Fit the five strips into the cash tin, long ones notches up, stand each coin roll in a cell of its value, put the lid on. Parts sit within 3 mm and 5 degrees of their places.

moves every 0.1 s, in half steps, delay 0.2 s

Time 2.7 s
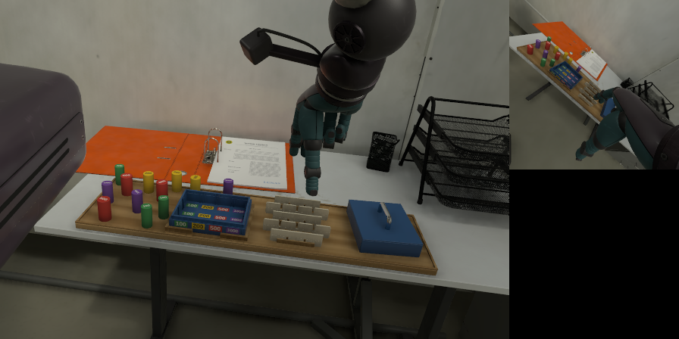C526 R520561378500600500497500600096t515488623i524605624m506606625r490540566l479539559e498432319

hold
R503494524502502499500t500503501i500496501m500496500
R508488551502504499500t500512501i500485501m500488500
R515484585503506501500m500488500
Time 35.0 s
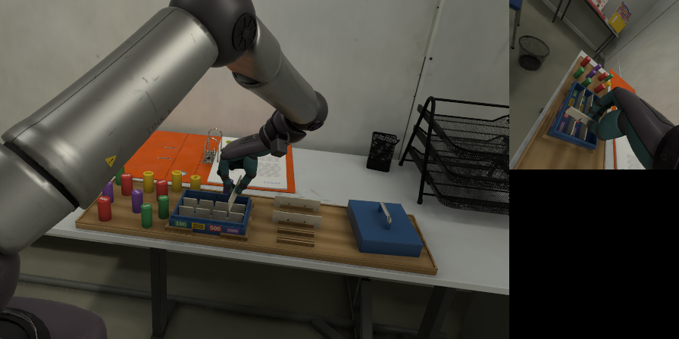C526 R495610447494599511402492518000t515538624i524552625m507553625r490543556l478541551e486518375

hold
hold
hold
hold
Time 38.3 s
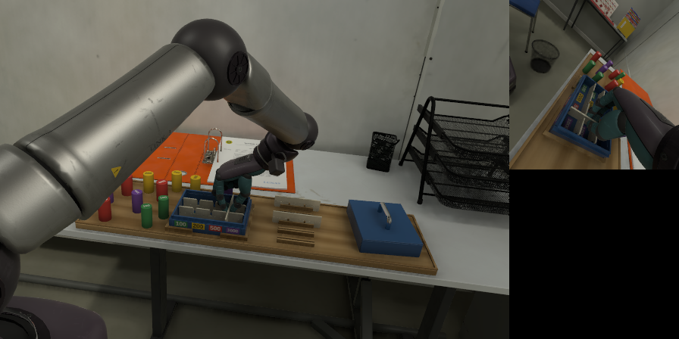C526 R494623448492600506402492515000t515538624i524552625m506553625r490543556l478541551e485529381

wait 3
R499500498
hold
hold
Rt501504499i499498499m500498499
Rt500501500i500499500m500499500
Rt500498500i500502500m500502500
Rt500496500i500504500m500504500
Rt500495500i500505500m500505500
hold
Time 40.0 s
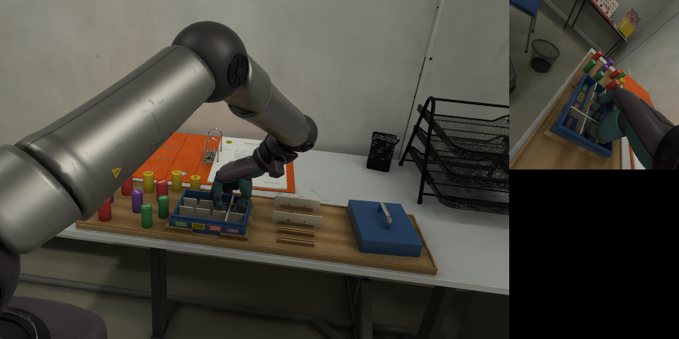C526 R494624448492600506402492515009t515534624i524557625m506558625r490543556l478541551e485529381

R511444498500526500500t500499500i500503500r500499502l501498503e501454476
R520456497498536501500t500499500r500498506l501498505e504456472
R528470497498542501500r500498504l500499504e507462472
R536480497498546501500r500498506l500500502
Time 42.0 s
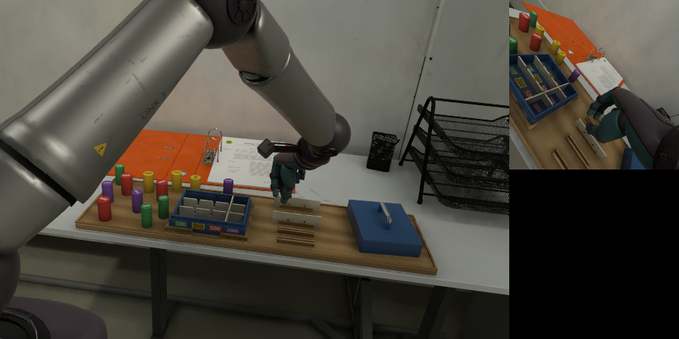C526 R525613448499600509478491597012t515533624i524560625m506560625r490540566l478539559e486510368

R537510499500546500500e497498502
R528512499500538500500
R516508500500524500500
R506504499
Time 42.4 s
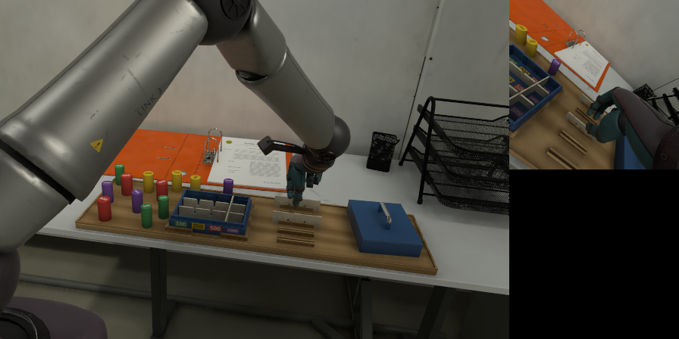C526 R532614448500600509504491600012t515533624i524560625m506560625r490540566l478539559e485509368

hold
hold
hold
hold
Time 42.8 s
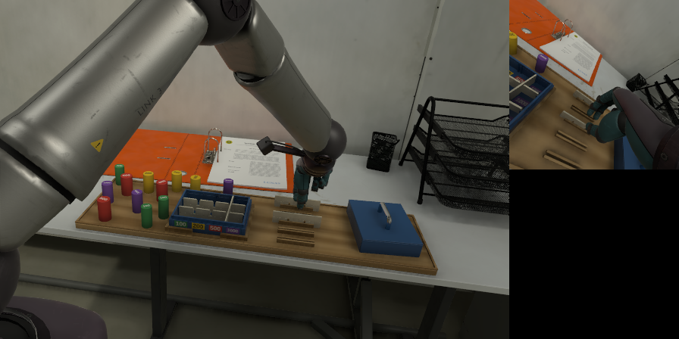C526 R533615448501600509511491599012t515533624i524560625m506560625r490540566l478539559e485510368

hold
R497520499
R496540500
R497552499
R498546501
R499528498
R499512498
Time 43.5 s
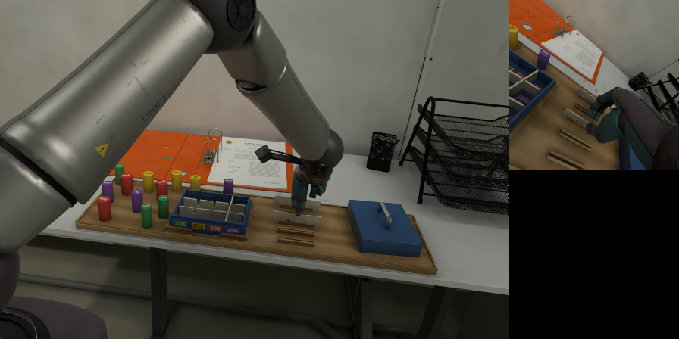C526 R533622448501600508511492599012t515533624i524560625m506560625r490540566l478539559e488514370

hold
hold
hold
Rt500504500i499495500m500495500
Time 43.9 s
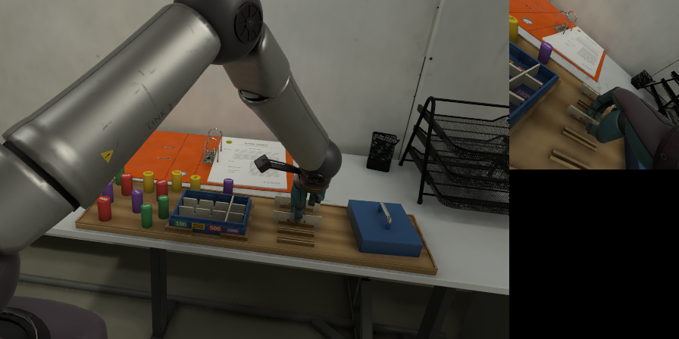C526 R533625448501600508511491599012t515533624i524560625m506560625r490540566l478539559e488515370

hold
Ri500494500m500495500
Rt500504501i500494500m500495500
Ri500495500m500495500
Rt500504500
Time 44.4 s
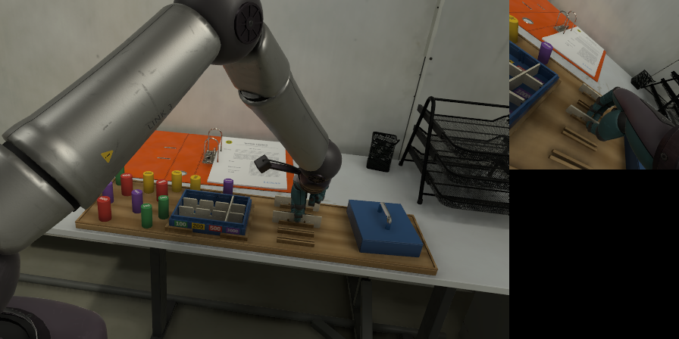C526 R533625448501600508511491599003t515537624i524555626m506555626r490540566l478539559e488515370

Rt500504498i499497498m500498498
Rt501509496i499495498m500497497r500500497l501500498
R499494498
R499470498t501510497i499495498m500496498r500500497l501501497
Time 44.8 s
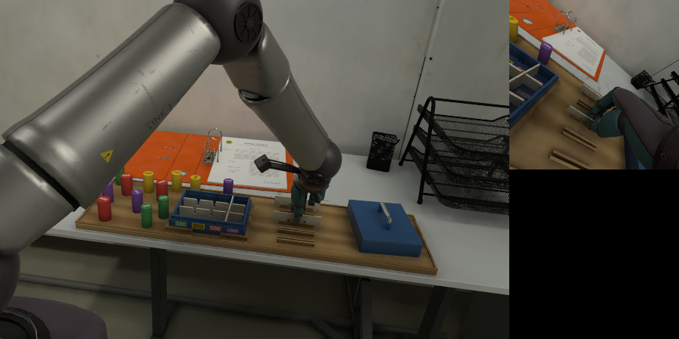C526 R533624448501600509511491599000t515538625i524553626m506553626r490540566l478539559e488515370

R499444498502498499500t501509497r500500497
R494430499502486499500l501500498
R492432498501470497500r500500497l500500498
R480442498501458497500e501484486
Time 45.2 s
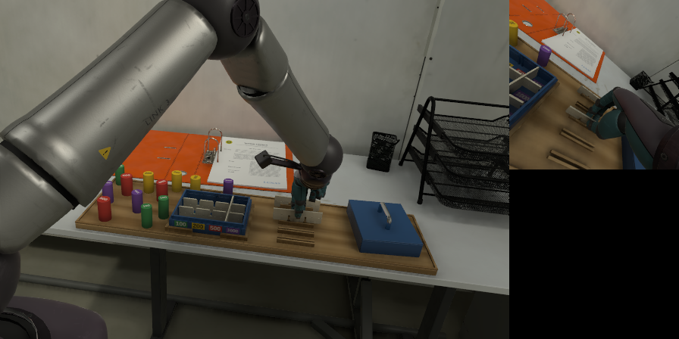C526 R533619449501600509511491599000t515539624i524552625m506553625r490540562l479540556e486511369

R468452498501454497500r500501497l500500498
R456466497502452499500
R449478496503452498500r500501497l500501498
R444488497503452498500
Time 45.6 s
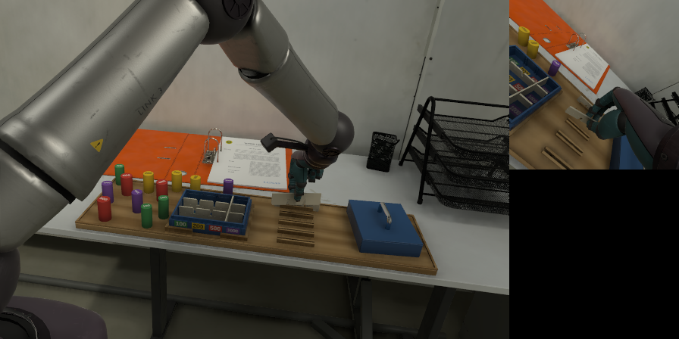C526 R529610448501600510487491599000t515539624i524552625m506553625r490540559l479540553e486508367

R441494496503452498500
R440498497502452499500r500501499l500501499
R440500497501452497500
R441498499501452497500e501510506
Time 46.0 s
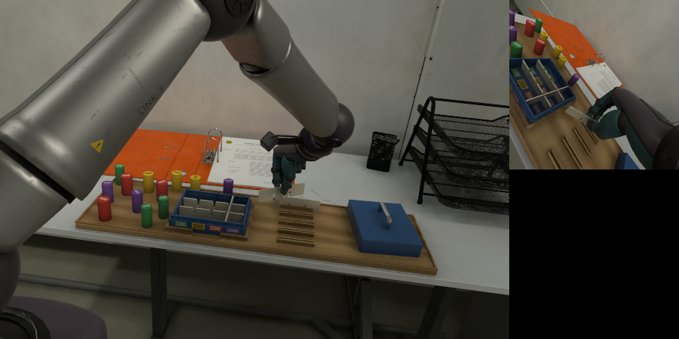C526 R520608448499599511459489591000t515539624i524552625m506553625r490541557l478541552e486508367

R441498499502452496500r499502499
R440498497502452499500
R440498497502452499500
R440498497502452499500
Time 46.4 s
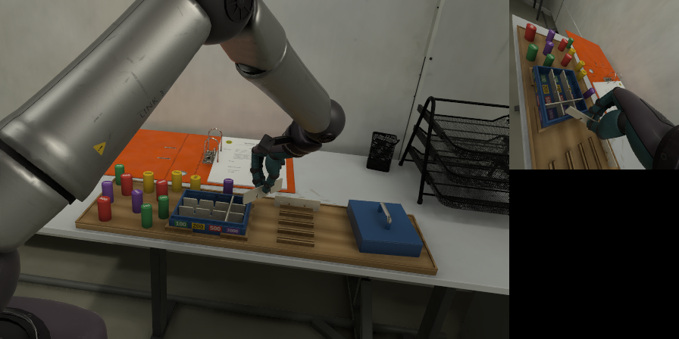C526 R511608448498599512438490578000t515539624i524552625m506553625r490542556l478542551e486509367

R440498497502452496500
R440500497502452496500
R441500499501452497500
R441502499502452499500
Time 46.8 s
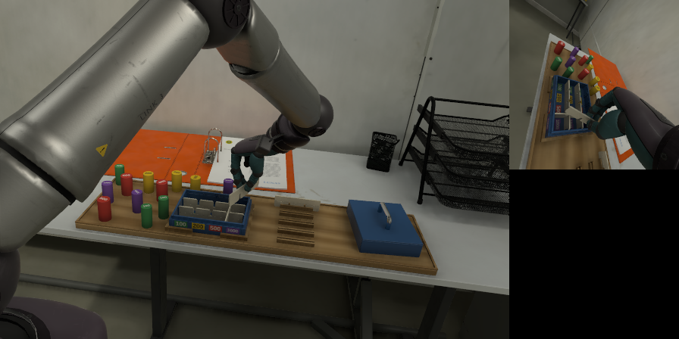C526 R499608448496599512416490553000t515539624i524552625m506553625r489543556l478542551e483511371

R442504498502452499500e492518521
R450514498502454499500e495524522
R460522496501456497500
R476520499502470499500
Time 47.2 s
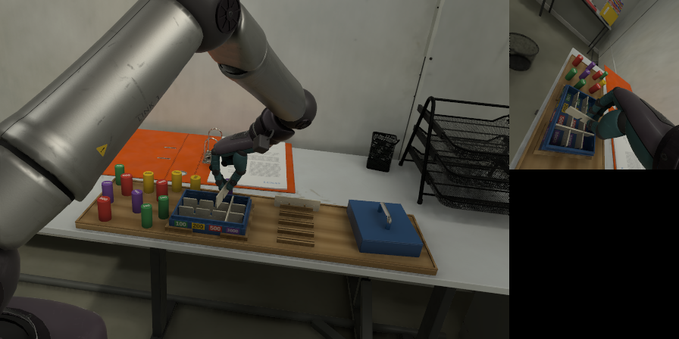C526 R489609448494599512404491527000t515539624i524552625m506553625r489543556l478542551e482514374

hold
hold
hold
hold
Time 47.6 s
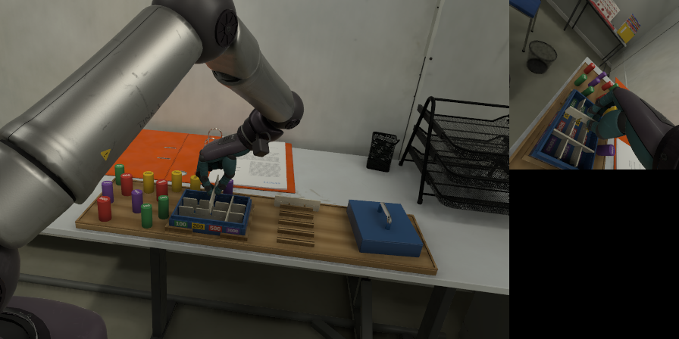C526 R485612448493599511401491511000t515539624i524552625m506553625r489543556l478542551e481517377

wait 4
R497500499
R498504504501504497500
R497506507501506494500
R499508506501506494500
R498510501501504497500
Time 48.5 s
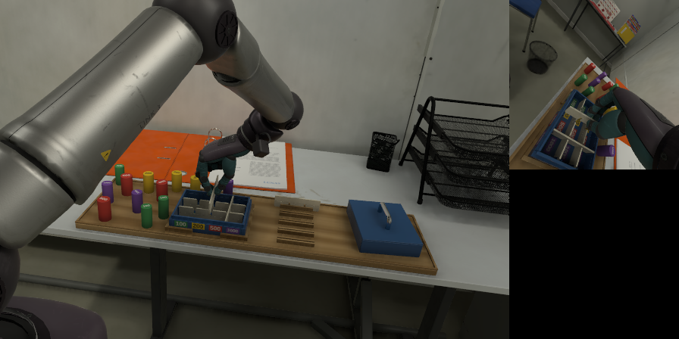C526 R485612449493599511401492512000t515539624i524552625m506553625r489543556l478542551e481517377

R497512499
R497514499
R497512499
R499510498
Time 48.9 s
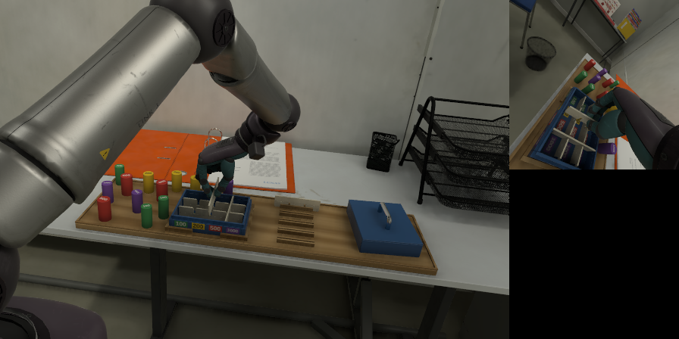C526 R485614449495599512401494514000t515539624i524552625m506553625r489543556l478542551e481517378

R500508496
R500508496t502509497
R500508496496500500500
R499508498491500501500
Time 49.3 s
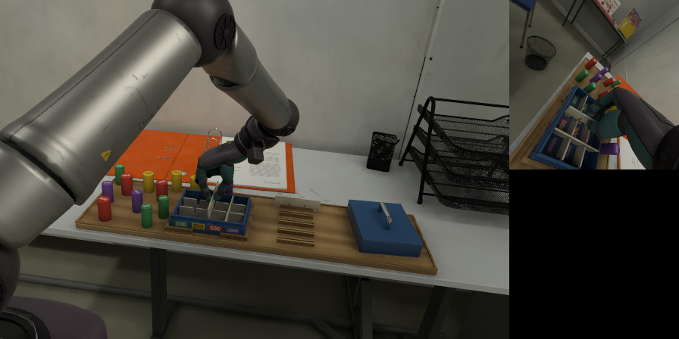C526 R485616449495599512401494514000t515539624i524552625m506553625r489543556l478542551e481518378

R498508501487500501500
R498510501487500501500
R500510500489500502500
R500512500491500501500
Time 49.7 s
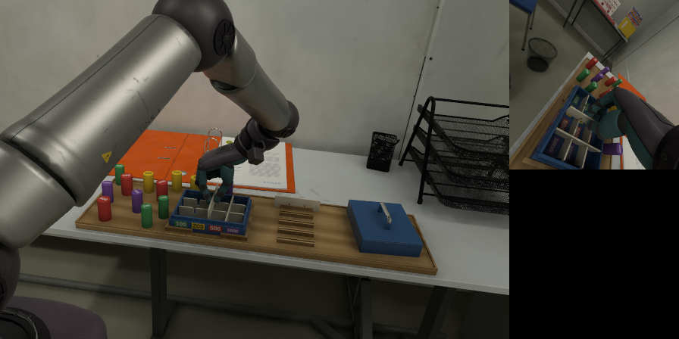C526 R485618449495600507401494515000t515539624i524552625m506553625r489543556l478542551e480521380

R500512500
R500514500e491516512
R499514498e491512512
R499514498e492510510
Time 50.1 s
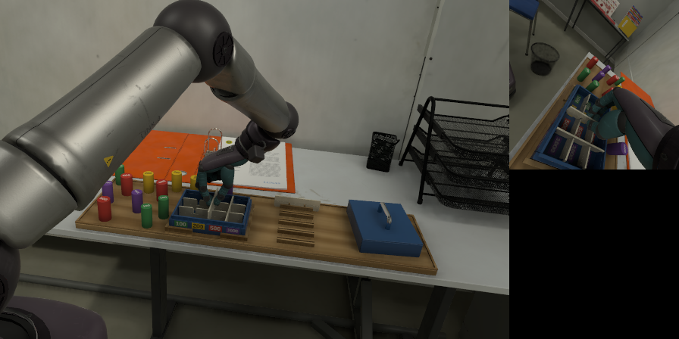C526 R485620450494600502401494515000t515539624i524552625m506553625r489543556l478542551e480525382

R499512498
R501512497
R501510497
hold
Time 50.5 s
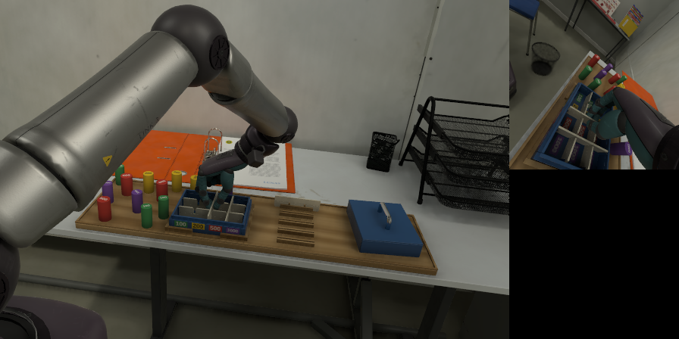C526 R485623450494600502401494515000t515539624i524552625m506553625r489543556l478542551e479526384

R499502498
hold
hold
Rt502505498i499498499m500497499
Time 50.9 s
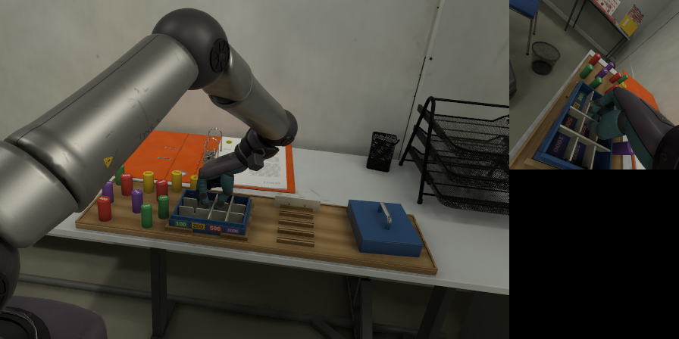C526 R485624450494600502401494515000t515538624i524553625m507553625r489543556l478542551e479527384

Rt500501500i500499500m500499500
Rt500498500i500502500m500502500
Rt500496500i500504500m500504500
Rt500494500i500510501m500508500r500499502l500499501
Ri500507500m500506500r500498504l501498503
Rt500498500r501496505l501498506
Rr500499506l500499504
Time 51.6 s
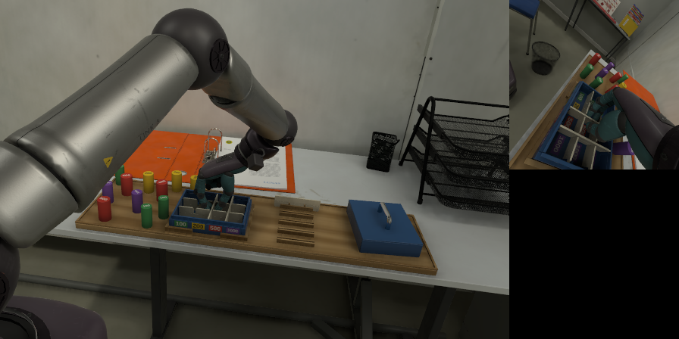C526 R485624450494600502401494515013t515533624i524560626m507560625r490542557l478541552e479527384

R499488498500502500500r500500504l500500502
R499462498500504500500r500501503l500500502
R506444501500514500500r500500502
R517440504501526502500r500500502
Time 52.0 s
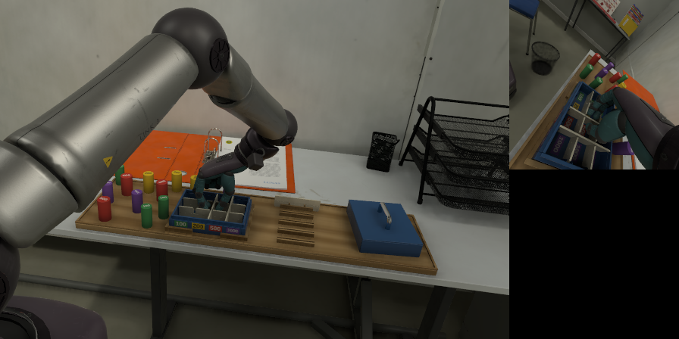C526 R485622450494600502401494516014t515533624i524561625m507561625r490541563l478540557e479525383

R530454507501538502500r500500502l501500501
R542470512501544502500l501500501
R551482514500546500500
R553492514500546500500l500499501
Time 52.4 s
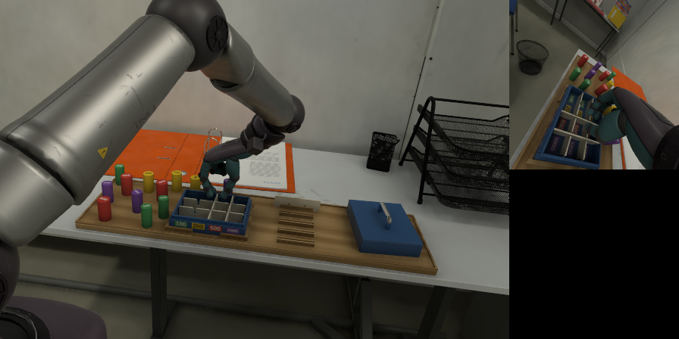C526 R489614451494600503406493534014t515533624i524561625m507561625r490541566l479540558e479519380

R554494516502546499500r500499500
R554496516503546501500e517496485
R554498516502546499500e518498487
R554498516500546500500
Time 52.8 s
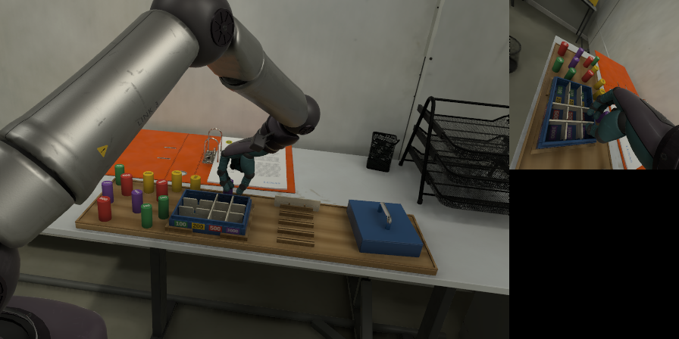C526 R499613454495600505419493559014t515533624i524561625m507561625r490540566l478539559e481518378

R554498516500546500500
R554498516503546501500
R556498515503546501500
R556498515502546499500
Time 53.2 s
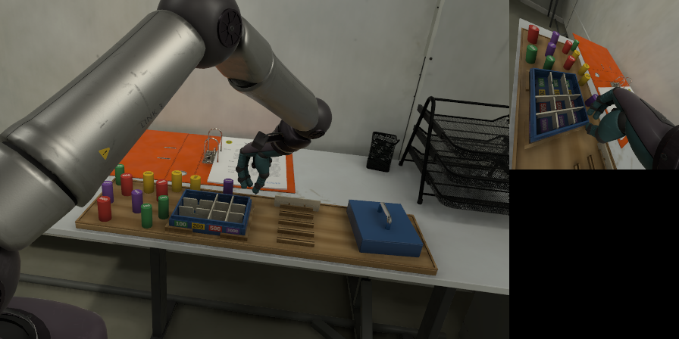C526 R508613457496600506438493578014t515533624i524561625m507561625r490540566l478539559e483518376

R554498516500544500500
R553498517500544500500
R553498517502546499500
R554498516502546499500
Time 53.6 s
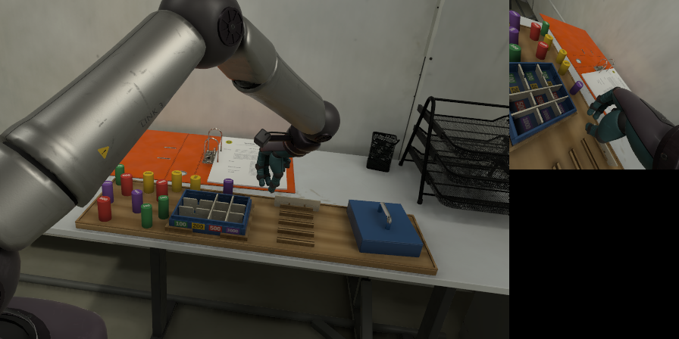C526 R518613460497600507461492592014t515533624i524561625m507561625r490540566l478539559e483518376

R554498516502546499500
R554500516502546499500e496508509
R550504516500546500500e496512512
R546512514500544500500
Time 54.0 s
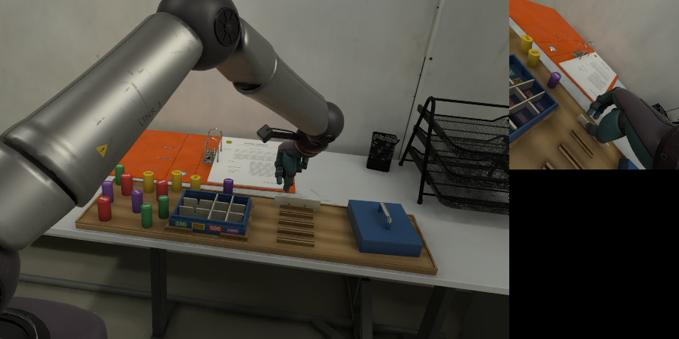C526 R528613464499600508488492599014t515533624i524561625m507561625r490540566l478539559e482519378

R537514510500536500500
R522510505502522499500
R508502502
hold
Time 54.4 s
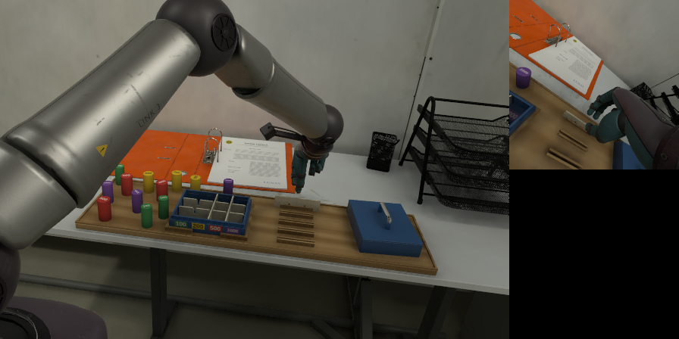C526 R535615466501600508510492599014t515533624i524561625m507561625r490540566l478539559e481521380

hold
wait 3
R497520499
R497540499
R497554499
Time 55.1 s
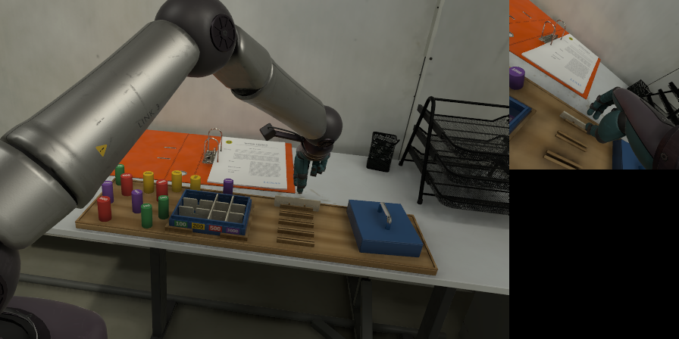C526 R535615466501600509511491599014t515533624i524561625m507561625r490540566l478539559e481522380

R498546501
R497530499
hold
R499502498
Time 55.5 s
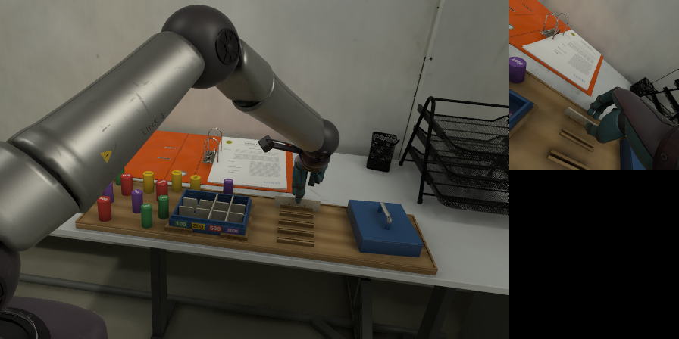C526 R535623466501600508511492599014t515533624i524561625m507561625r490540566l478539559e483526381

hold
hold
Rt500505500i500495500m500495500
hold
Ri500494500m500495500
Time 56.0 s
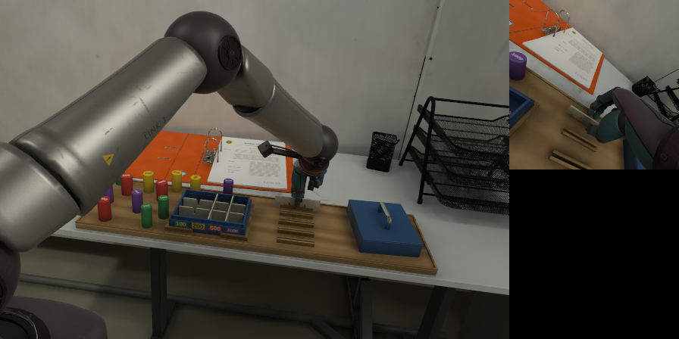C526 R535625466501600508511491599013t515533624i524561625m507561625r490540566l478539559e483527382

Rt500504500i499494500m500494500
Rt500504500i499494500m500495500
Rt500504500m500496500
Rt500504499i500498499m500499499
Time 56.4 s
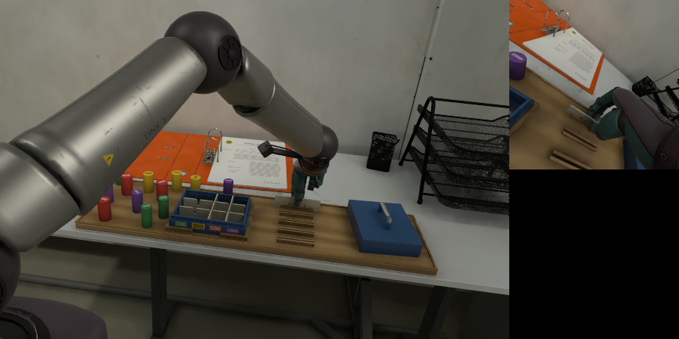C526 R535625466501600508511491599002t515538624i524554626m507554626r490540566l478539559e483527382

Rt501508497i499497498m499497498r500501498l501501498
R499484498t501509496m499497497r500500497
R499456498t501510496i499494498m499494497l501501497
R496430498500492500500r500500497
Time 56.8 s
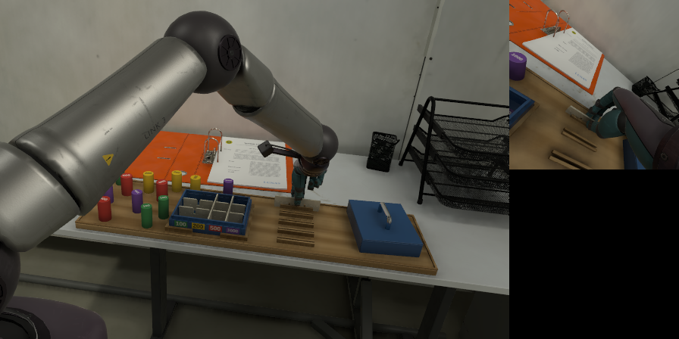C526 R535625466501600508511491599000t515539624i524553626m506553626r490540565l479539558e483527381

R490422495502478499500r500500497l500500498
R478430490502464499500t501509497m500495498r500500497l500500498e510470478
R463444485503454498500
R447460483502452496500r500500497l500501498
